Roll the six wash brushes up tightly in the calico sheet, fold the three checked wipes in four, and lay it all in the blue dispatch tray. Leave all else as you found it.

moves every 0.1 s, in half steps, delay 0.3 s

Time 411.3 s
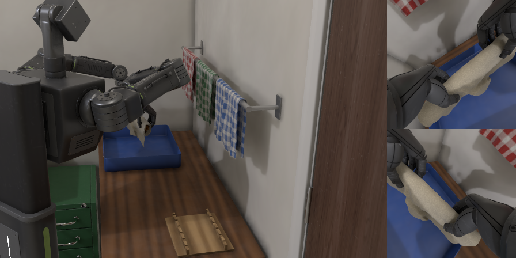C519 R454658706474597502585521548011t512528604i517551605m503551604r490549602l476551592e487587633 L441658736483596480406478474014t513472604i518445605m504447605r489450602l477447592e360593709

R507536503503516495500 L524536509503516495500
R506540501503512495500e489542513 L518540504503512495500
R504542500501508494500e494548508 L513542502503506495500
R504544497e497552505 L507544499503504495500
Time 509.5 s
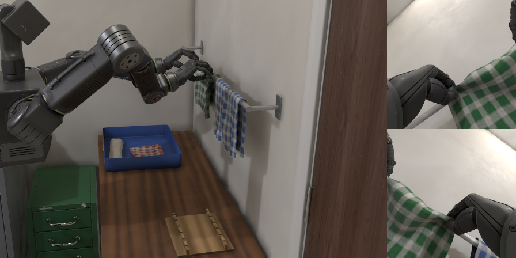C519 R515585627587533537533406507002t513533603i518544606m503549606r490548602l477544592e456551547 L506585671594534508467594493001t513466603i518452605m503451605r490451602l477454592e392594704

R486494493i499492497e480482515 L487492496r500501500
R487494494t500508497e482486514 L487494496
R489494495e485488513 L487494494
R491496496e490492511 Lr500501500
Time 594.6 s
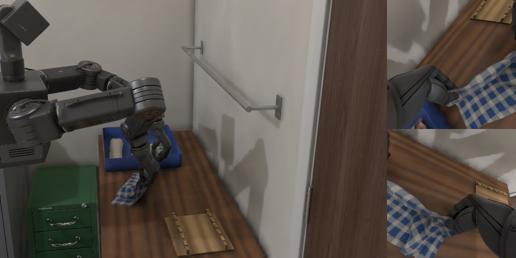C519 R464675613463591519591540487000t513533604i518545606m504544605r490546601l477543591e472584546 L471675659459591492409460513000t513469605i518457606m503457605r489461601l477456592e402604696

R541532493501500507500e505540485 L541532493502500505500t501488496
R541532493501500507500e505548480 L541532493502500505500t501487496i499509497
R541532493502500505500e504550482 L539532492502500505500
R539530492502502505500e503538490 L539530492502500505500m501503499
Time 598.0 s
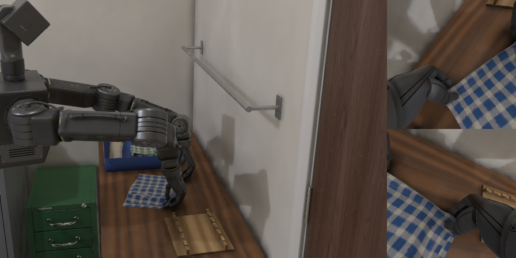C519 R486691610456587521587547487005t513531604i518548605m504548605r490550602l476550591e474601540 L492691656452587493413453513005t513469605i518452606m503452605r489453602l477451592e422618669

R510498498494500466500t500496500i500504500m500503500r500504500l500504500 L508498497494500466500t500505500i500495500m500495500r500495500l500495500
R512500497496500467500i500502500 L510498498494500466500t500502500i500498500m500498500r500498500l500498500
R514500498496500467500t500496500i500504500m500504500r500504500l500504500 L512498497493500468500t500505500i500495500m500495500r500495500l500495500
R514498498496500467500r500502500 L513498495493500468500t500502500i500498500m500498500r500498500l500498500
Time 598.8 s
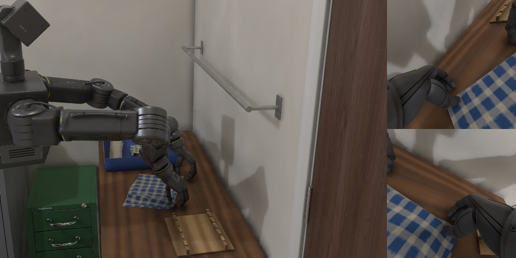C519 R491691610489598516598513486023t512522604i518557605m504557605r490558602l477559591e474602544 L497691656486598488402488514021t512477605i518444605m503443605r489443602l477442592e413618683

R499458502502496501500t500495500i500505500m500505500r500505500l500505500 L494458499500498500500t500506500i500495500m500495500r500495500l500495500
R494452504502492505500t500498500i500502500m500503500r500503500l500502500 L484452497501494507500t500502500i500498500m500498500r500498500l500498500
R492452507501484507500t500497500i500503500m500503500r500503500l500503500 L469452494501488507500t500504500i500496500m500496500r500496500l500496500
R489454510499474506500t500498500i500502500m500502500r500502500 L459452493501482507500t500502500i500498500m500498500r500498500l500498500
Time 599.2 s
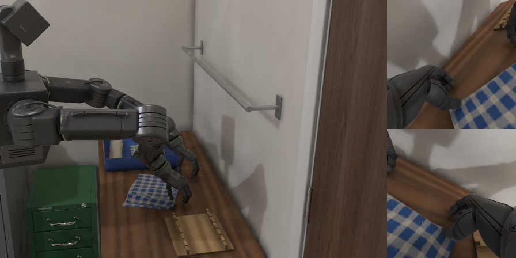C519 R493688609500599514599502486031t513517604i518561605m503561605r490562602l477563591e474601544 L499688656496599486401498514030t512482605i518439605m503439605r489439602l477437592e411617686

R487458514500466504500t500497500i500503500m500502500r500502500l500503500 L446456492500476504500t500503500i500497500m500497500r500497500l500497500
R486460515498460504500m500502500r500502500 L440460491500470504500
R487462518499456502500t500498500r500502500 L434462490501468503500t500502500i500498500m500498500r500498500l500498500e466464533
R487462518499454502500t500498500i500502500m500502500r500502500l500502500e499488475 L434462490499468502500t500502500i500498500r500498500l500498500e469468532
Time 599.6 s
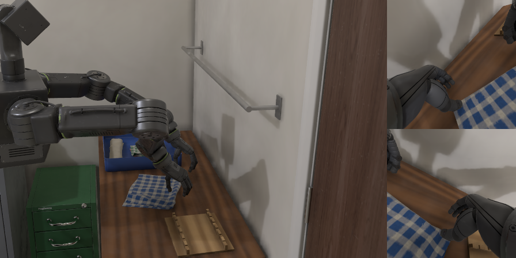C519 R492681610496599514600505494038t513514604i518565605m503565605r490565602l477567592e474596541 L496681655494599486400495508038t512486605i518435605m503435605r489435602l477433592e409610689

R487462518499454502500 L434462490499468502500m500499500
R485462517499454502500t500498500i500502500m500502500r500502500l500502500 L435462488499466502500t501502500i500498500m500498500r500498500l500498500
R487462518500454500500 L435462488499466502500
R487462518502454501500t500498500i500502500m500502500r500502500l500501500 L434462490501466503500t500502500i500498500m500498500r500498500l500499500
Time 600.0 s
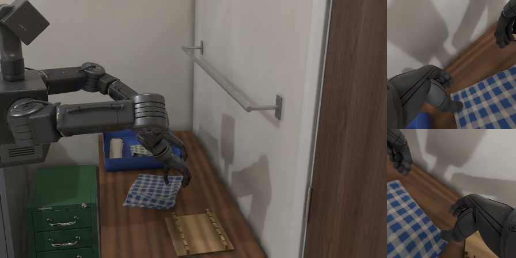C519 R490675613491599512598507517043t512512604i518567605m503567605r490568602l477569592e474591538 L486674654495599486401494491042t512488605i518433605m503433605r489433602l477431592e404604695

R487462518502454501500i500501500 L432464489501468503500
R485462517499456502500t500498500i500502500l500501500 L434464490501468503500t500502500m500498500r500498500l500499500
R486464515499460502500i500501500m500501500r500501500 L438466490501470503500e481484511
R489468514499464502500e494474504 L444470491499472502500e488482507
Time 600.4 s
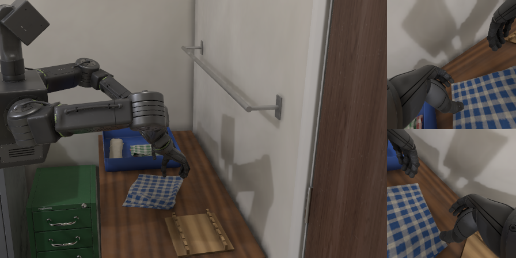C519 R488669616487599509590508542047t512510604i518569605m503569605r490570602l477571592e473589535 L476668652497599484404493472046t513490605i518431605m503431605r489431602l477429592e398601699

R490476511500472500500e496480505 L457476493501478503500
R494484508500480500500e497484505 L469484494501486503500
R494492504
L493496497499498502500
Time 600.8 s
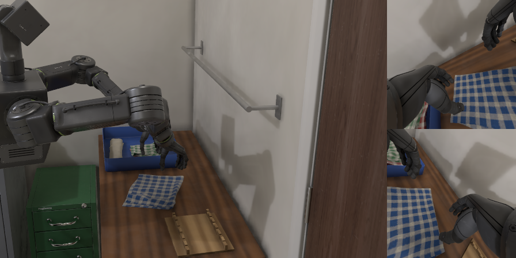C519 R486663619485599505578509562050t512508604i518570605m503570605r490571602l477573592e472585533 L466663651500599484410493456049t513491605i518430605m503429605r489429602l477428592e394598701

L496498498
R498498499
hold
hold
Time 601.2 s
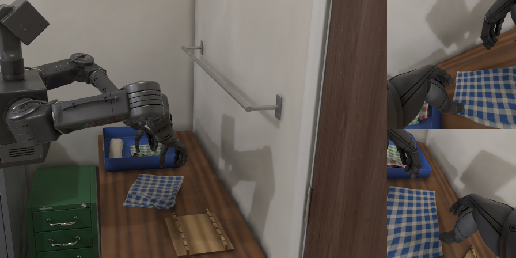C519 R485661620484599503572509569050t512508604i518570605m503571605r490571602l477573592e472582534 L462661650500599484413492451049t513492605i518430605m503429605r489429602l477428592e394597702

hold
hold
L501500498
hold
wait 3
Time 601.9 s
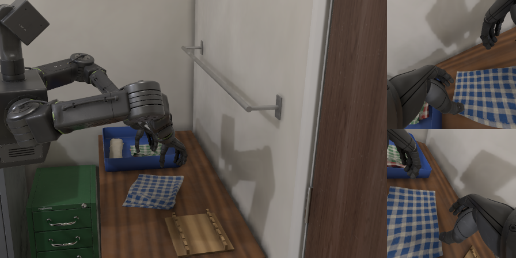C519 R485661620484599503572509569050t512508604i518570605m503571605r490571602l477573592e472582534 L462661650499599484413491451049t513492605i518430605m503429605r489429602l477428592e394597702

R497502501500496500500 L497502496500496500500
R498506504502492501500 L495506496500492500500
R501512507503484499500 L494512490503484499500e518498491
R503518512504478497500 L491518487504478497500e529492481
R503526517504470497500 L489524481504470497500e540486473
R504530520504464497500e506534514 L486530478504464497500e550484466
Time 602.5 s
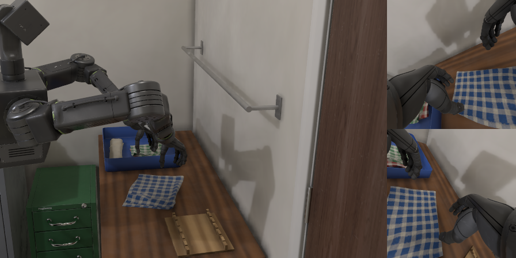C519 R485661620484599503571509570050t512508604i518570605m503571605r490571602l477573592e472583534 L462661650499599484414491449049t513492605i518430605m503429605r489429602l477427592e394597701

R506532520505462498500e508544511 L486532478505462498500e556486458
R505532522506460496500e509546513 L486532478505460498500e556486454
R505534522506460496500 L486534478505460498500e559486446
R505534522506460496500 L486534478505460498500e562476436
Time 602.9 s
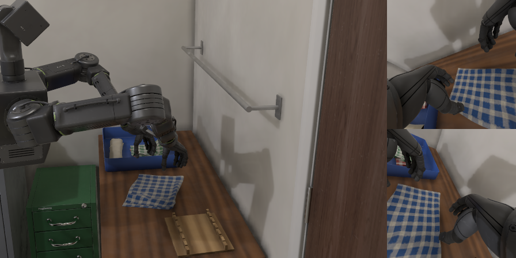C519 R486665623485599502560507580050t512508604i518570605m503571605r490571602l477573592e473586536 L461665647503599486423493437049t513492605i518430605m503429605r489429602l477428592e400596698

R505534522506460496500 L486534478505460498500e563468428
R505534522506460496500 L486532478506460496500e562468421
R503534521506462496500 L486532478506462496500e557472419
R502536519504464495500 L488534479506464496500e552484421
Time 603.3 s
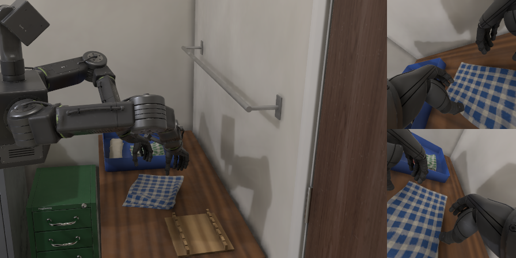C519 R487671627486599502540504592050t512508604i518570605m503571605r490571602l477573592e474593538 L459671644507599489439496421049t513492605i518430605m503429605r489429602l477427592e409593689

R500540518506468496500 L489538481505468498500e544498428
R498542514506472496500 L490540484505472498500e538510436
R495542511505478498500 L491542487505478498500e531520450
R494540508505482498500 L493542488505482498500e526524455
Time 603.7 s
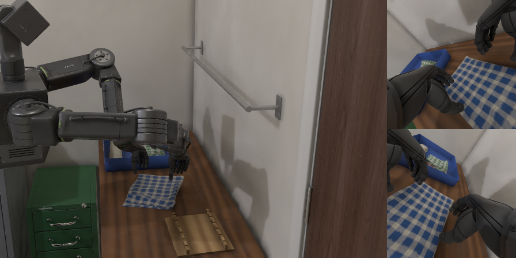C519 R488677630487599502519501598050t512508604i518570605m503571605r490571602l477573592e474603540 L457677641511599494458499409049t513492605i518430605m503429605r489429602l477428592e419588677

R495538506504488497500 L495538491503488499500
R496534505504492497500 L496534494
R496526503 L497526496500496500500
R497520501 L498520499
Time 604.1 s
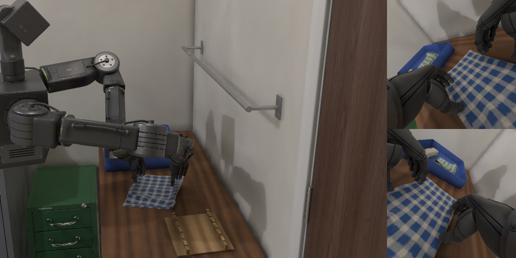C519 R488684632487599503505498600050t512508604i518570605m503571605r490571602l477573592e474612542 L456684638512599499471503404049t513492605i518430605m503429605r489429602l477428592e425590667

R497514501 L498514499
R496510498 L498510499
hold
hold
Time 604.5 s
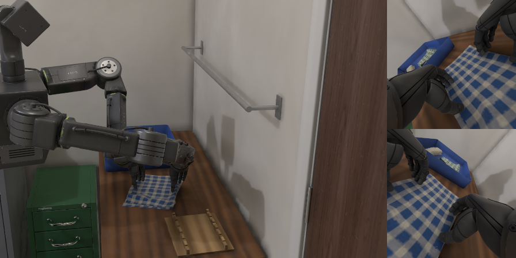C519 R488689633488599504502496600050t512508604i518570605m503571605r490571602l477573592e473617543 L456689638512599500474503403049t513492605i518430605m503429605r489429602l477428592e426594665

hold
hold
R497500501 L497500501
R497506501 L497506501
R496512500 L500512500
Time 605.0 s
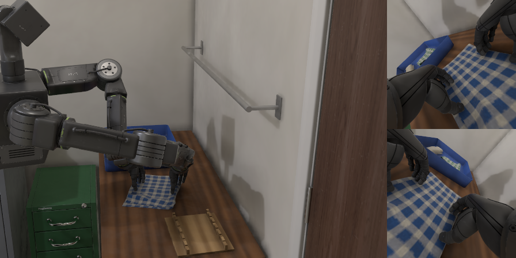C519 R487690633488599504502496600050t512508604i518570605m503571605r490571602l477573592e473618543 L456690637512599500474503403049t513492605i518430605m503429605r489429602l477428592e426596664

R496518500 L500518500
R496520500 L500520500
R496518500 L500516500
L500512500
R498508499 L502510501
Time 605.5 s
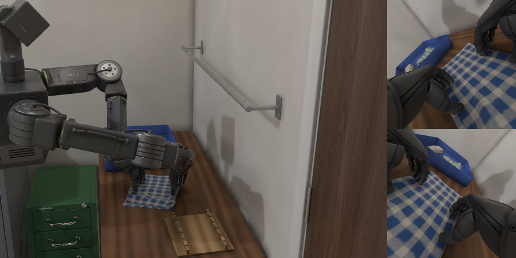C519 R487692633488599504502496600050t512508604i518570605m503571605r490571602l477573592e472619544 L456692637512599500474503403049t513492605i518430605m503429605r489429602l477428592e427597664

L502508501t500501500m500501500
R500506500 L500506500
Rt500504500i500497500m500497500r500497500l500496500 L500504500t500497500i500503500m500503500r500503500l500503500
R498504499t500503500i500498500m500499500r500494500l500494500 Lt500495500i500504500m500505500r500505500l500505500
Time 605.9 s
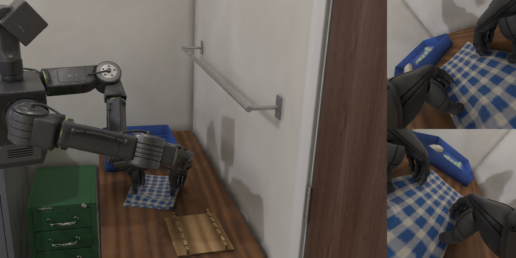C519 R487693633489599503502497600050t512508604i518570605m503571605r490571602l477573592e472620545 L456693637512599500474503403049t513491605i518430605m503429605r489429602l477428592e427598664

Rt500508500i500496500m500499500
Rt500513499i500494500m500498500r500496500l500497500 Lm500500501r500505500l500504500
Rt500514499m500497500 Lt501490499i499503500m500501500r500504500l500503500
Rt500512499i500495500m500496500r500497500l500497500 Lt502486499i499506500m500502500l500503500
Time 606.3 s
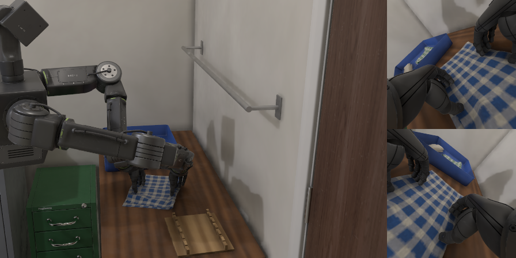C519 R487693633489599503502497600048t513508604i518569605m503569605r490568602l477569592e472620545 L456693637512599499474503403047t512491604i518432605m503431605r489431602l477431592e427598664

Rt500510499i500495500m500494500r500496500l500496500 Lt501487499m500503500r500503500l500503500
Rt500507499i500495499m500494500r500495500l500495500 L497502501t501489499i500506499m500504500r500504500l500504500
Rt500506499i500495499m500494500r500495500l500495500 Lt500492499i500505499m500506500r500506500l500505500
R496504498t500505499i500495499m500494500r500495500l500495500 L498504499t500494499i500505499l500504500
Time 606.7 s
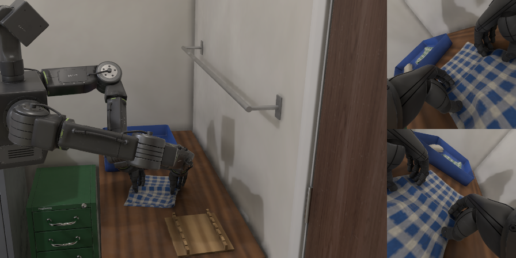C519 R487693633488599504502496600033t513520604i518563605m503568605r490564602l477565592e472620544 L456693637512599500474503403037t513484604i517437605m503433605r489436602l477435592e427598664

Rm500495500 Lt500495499i500504500m500505500r500505500l500504500
Rt500504500i500497500m500495500r500497500l500497500 Lt500496499i500504500m500504500r500504500l500504500
Rt500503500i500497500m500496500r500497500l500497500 Lt500496499i500504500m500504500r500504500
R498506499t500503499m500496500r500497500 Lm500503500r500504500l500503500
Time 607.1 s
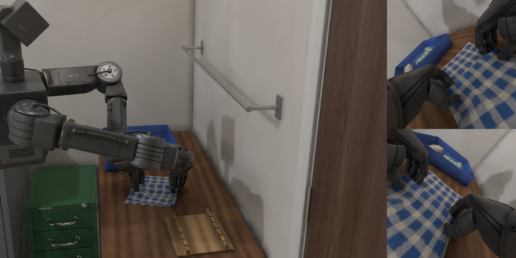C519 R487693633489599504502496600019t513528602i518556604m504562605r490558602l477559592e472620544 L456693638512599500474503403020t513473603i517444604m503438604r489441602l477440592e427598664

Rt500503499i500497500m500496500r500497500l500497500 Lt500497499i500503499m500503500l500503500
R498504499t500503499 Lm500503500r500503500
Ri500498499m500497500r500498500l500498500 L498504499t500498500i500502500r500503500l499502500
Rt500503499i500498499l500498500 Lt500498500
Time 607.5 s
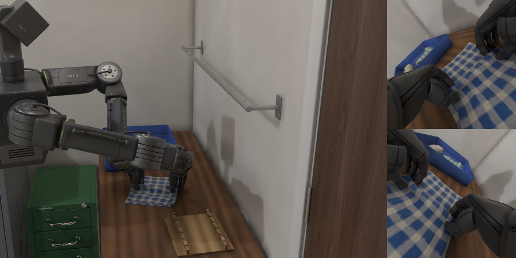C519 R487693633489599504502496600011t513532602i518552604m504557604r490553602l477555592e472620544 L456693638512599500474504403010t513469602i517448604m503443604r489446602l477445592e427598664

Lm500501500l500501500
Rr500499500 Lt500497500i500502500m500502501r500502500l500502500
R497506496 Li500503499m500502500
Lm500502500r500502500l500502500
R497504496i499498500m500498501 Lt500496499i500503499m500503500r500503500l500502500
hold
L498506499
Rt500503499i500498499m500498500r500499500l500499500 Ll500501500
Rt500503500 Lm500502500
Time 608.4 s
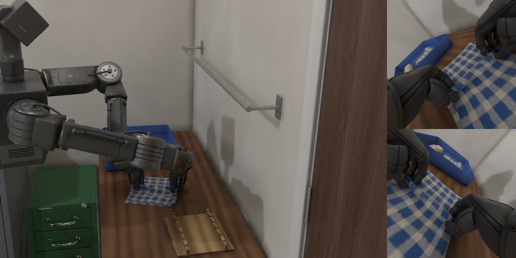C519 R487693633489599505502496600007t513533602i517551604m504554604r490550602l477552592e472620544 L456693638512599500474504403005t514467602i517451604m503447604r489451602l477450592e427598664

Ri500498500 Lt499495498
hold
Rt500503499i500497499m500497500r500499500
R498506499t500504499i500496499l500499500
R498504499t500503499i500497499 L497504496t499497499
Li500502500
R498500499t500502499r500499500 L497500496
R498494499497500501500 L498494499t499498499r500501500
R498490499t500502500i500498500 L498490499
R496484498497500501500 L498484499498500499500t499497499r500502500
R496478500l500499500 L498480499l500501500
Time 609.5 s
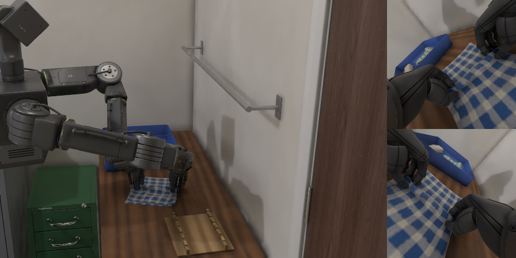C519 R487693633489599504502496600006t513533602i517550604m504553604r490548602l477550592e472620544 L456693638512599500474504403005t514467602i517451604m503447604r489452602l477451592e427598664

R496476500497500501500t500502499i500498499m500499500r500499500 L497478501498500499500
R497476501t500502499i500498499l500498500 L497476501
R497474501497500501500 L497476501497502501500
R497472501497500501500i500498500 L498472499497502501500
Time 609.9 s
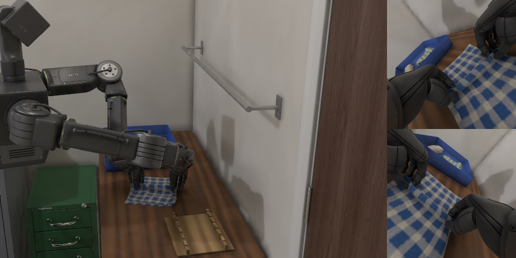C519 R487691633488599503502497600004t513534603i517549604m504551604r490548602l477550592e472619544 L456691637512599500474503403004t514467602i517452604m503448604r489453602l477451592e426597665

R496468498496500500500 L498468499496502500500
R496462498 L497464501e491466509
R498458499496502500500 L499460502496502500500e489466513
R497456501495502502500r500499500 L499458502495502502500e488464512
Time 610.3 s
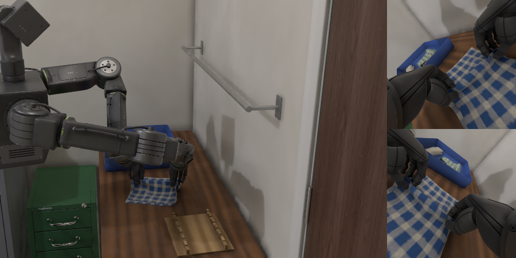C519 R487687633487599502502499600003t513535602i517548604m504550604r490547602l477548592e473616544 L456687638512599498474502404004t514467602i517452604m503448604r489454602l477452592e425594666

R497456501495502502500 L499456502495502502500e485466517
R497456501495502502500 L498456504495502502500
R498456499496502500500 L498456504496502500500
R496456498496502500500e502466501 L499456502496502500500
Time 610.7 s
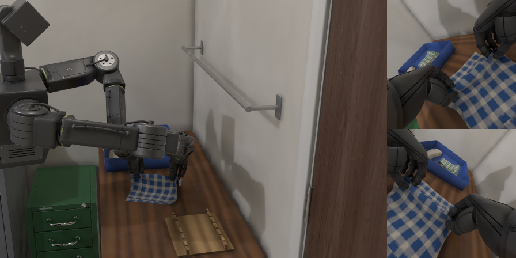C519 R487681633487599499502501600002t513534602i517548604m504550604r490547602l477548592e474611544 L456681638512599496473499404004t514467602i517452604m503448604r489454602l477452592e424588668

R496456498496502500500 L499456502496502500500e483466512
R496454500495502502500 L496456503495502502500e483454503
R495456502493504501500 L496456505495504502500e480448504
R492454503493508501500 L493454510495506502500e474452512
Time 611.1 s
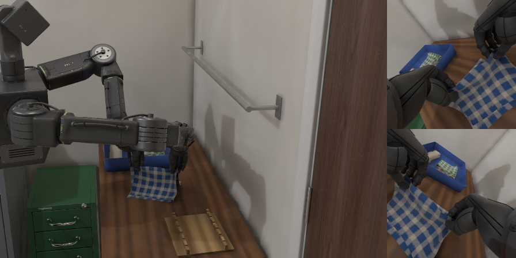C519 R487674633487599497504504600002t513534602i517548604m504550604r490546602l477548592e474606543 L456674638511599493472496404004t514467602i517452604m503448604r489454602l477452592e421583671

R487454505493512501500 L490454515495512502500m500501500e467462526
R481454507495514502500 L489454523495514502500e458464537
R478454509495518502500 L484454528493518501500e450466545
R477454511495520502500 L483454532493520501500
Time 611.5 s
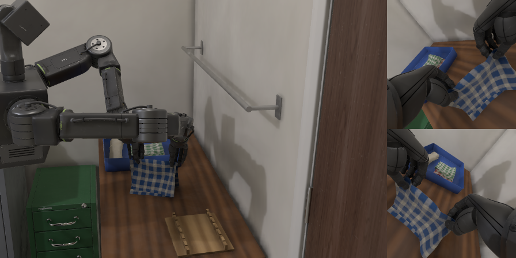C519 R486667633486599494506507600002t513534602i517548604m504550604r490546602l477548592e474600544 L456667639510599490470493405004t514467602i517452604m503448604r489454602l477452592e418575672

R475452510495520502500 L482454533495522502500
R474454512495522502500 L482454533495522502500m500501500
R472456511495524502500 L482458533495524502500
R469464514495526502500 L483462536495526502500e433496556
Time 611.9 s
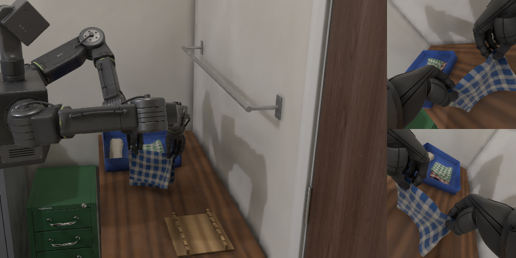C519 R483659635484598492515511598002t513534602i517548604m504550604r490546602l477548592e474593545 L454659643508599485461489408004t514467602i517452604m503449604r489454602l477452592e410569679

R465468517497528501500 L485470541497528501500i500502500
R462474519497532501500 L485474544497532501500
R456480521497534501500e482450533 L485480546499534502500m500501500e427526560
R456482523496536503500e477450538 L485484546499536502500i500502499r500501500l500501500e425540564
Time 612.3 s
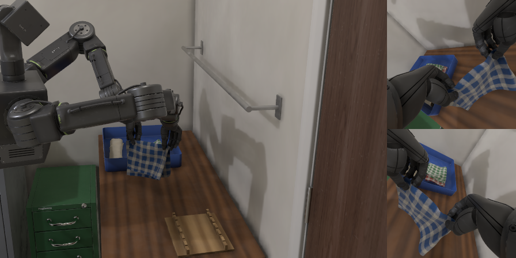C519 R479652637482598491528514595002t513534602i517548604m504550604r490546602l477548592e472586547 L451652648505598481449486415004t514467602i517452604m503449605r489454602l477452592e399566687

R453486524498538504500 L484486548499538502500e421550562
R453486524498538504500 L485486550497538501500t500497499i500502499e417552558
R454486522499538502500e483478536 L486486549497538501500e421554549
R454486522499538502500e485488535 L486486549499538502500m500501500e425554541
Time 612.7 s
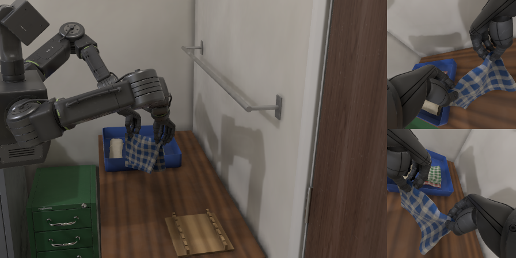C519 R473649640480598493545516588002t513534602i517548604m504550604r490546602l477548592e470577551 L449649656500598480434485426003t514467602i517453605m503449605r489454602l477452592e387569697

R456484523499538502500e484488537 L486486549499538502500e431548533
R454486522499538502500 L486486547499538502500
R454484522499538502500 L486484547499538502500
R454486522499538502500 L486486547499538502500
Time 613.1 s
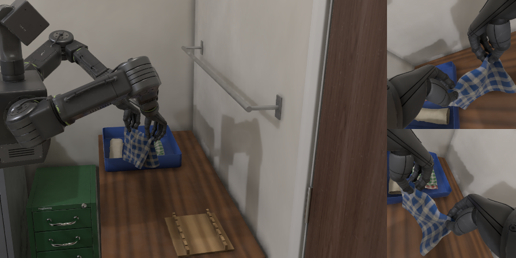C519 R465647645477597497562517576002t513534602i517548604m504550604r490546602l477548592e466572557 L447647664495598479420483442003t514467602i517453604m503449605r489455602l477453592e374577706

R454486522499538502500 L486484547499538502500
R454486522498538504500 L486484547499538502500
R454486522498538504500 L486484547499538502500
R456486521497538501500 L485486544499538502500
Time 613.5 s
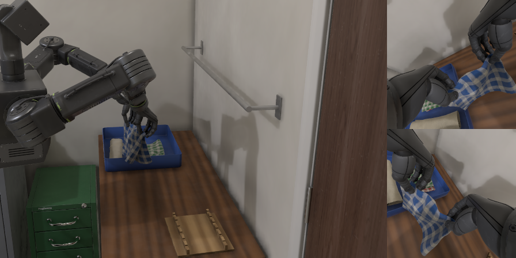C519 R458644649476597501577518561002t513534602i517548604m504550604r490546602l477548592e462568564 L444644672489597480410482461003t514467602i517453604m503450605r489455602l477453592e363583709

R460488518497534501500e477502542 L487488540499534502500
R466488515499528502500e487512532 L489490532499528502500
R475490510499520502500e499522521 L493492523499520502500
R485494504e501516512 L497494512499512502500
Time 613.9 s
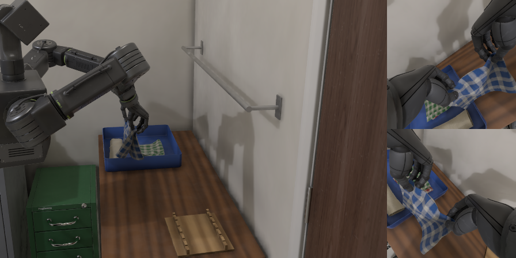C519 R451642653475597505588520543002t513534602i517548604m504550604r490546602l477548592e457566572 L442642680484597482404480481003t514467602i517453604m503450605r489455602l477453592e356586711

R493496501500506500500e503514508
R496498498e500506504
L496498498502502501500
hold
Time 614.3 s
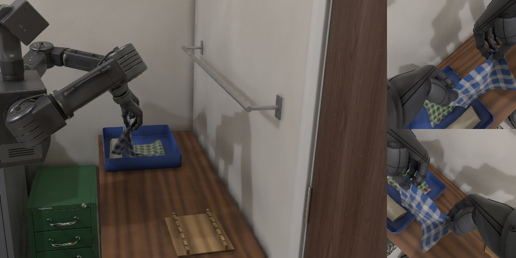C519 R446641656475597508593521530002t513534602i517548604m504550604r490546602l477548592e456568576 L441641685480597483402479494003t514467602i517453604m503450605r489455602l477453592e354587711

hold
L499498497
hold
hold
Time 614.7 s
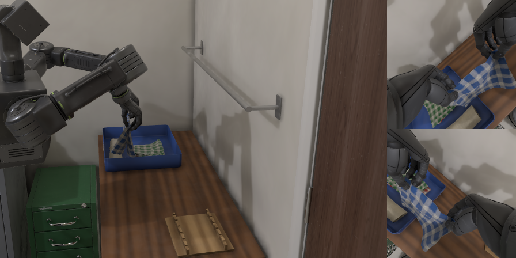C519 R446641656475597508593521529002t513534602i517548604m504550604r490546602l477548592e456568576 L440641686480597484402479495003t514467602i517453604m503450605r489455602l477453592e354587711

L500498496
R500498496
hold
hold
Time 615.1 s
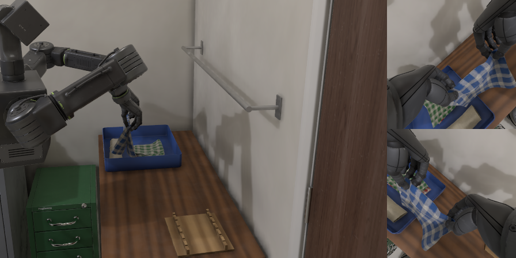C519 R446641656475597508593521529002t513534602i517548604m504550604r490546602l477548592e456568576 L440641686480597484402479496003t514467602i517453604m503450605r489455602l477453592e354587711

hold
hold
hold
hold
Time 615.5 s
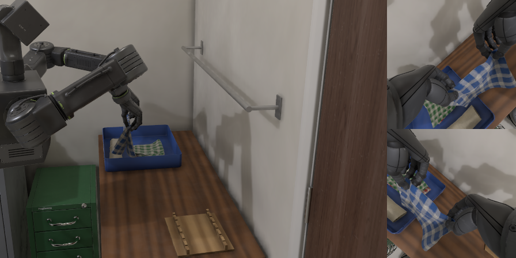C519 R446641656475597508593521529002t513534602i517548604m504550604r490546602l477548592e456568576 L441641685480597484402479496003t514467602i517453604m503450605r489455602l477453592e354587711

hold
B501500501
B506498509
L499498497 B517494524
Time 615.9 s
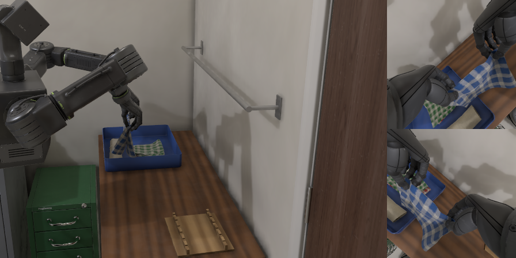C519 R446641656475597508593521529002t513534602i517548604m504550604r490546602l477548592e456568576 L441641686480597484402479496003t514467602i517453604m503450605r489455602l477453592e354587711

B530490541
L507500499500500500500 B541487555
B548485564
B551484569
